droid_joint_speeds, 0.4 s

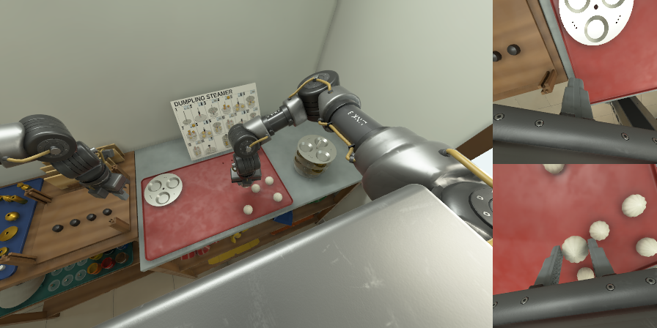R joints 81 20 -114 107 -69 -28 12, 465 -162 95, 20 -5 -98, -26 -97 0, 39. L joints 96 34 -116 99 -67 1 -55, 520 267 187, 0 0 -100, -50 -87 1, 0. Torso joints 860. Base. Head -22 54. Camera 117 -27 745, 54 -22 -81, -37 -93 0

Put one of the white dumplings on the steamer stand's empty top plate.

[0.02, 0.02, -0.02, 0.02, 0.02, 0.00, 0.00, 0.69, 0.00, 0.00, 0.00, 0.00, 0.00, 0.00, 0.00, 1.00, 0.000, 0.000, 0.000, 0.000, 0.00, 0.00]
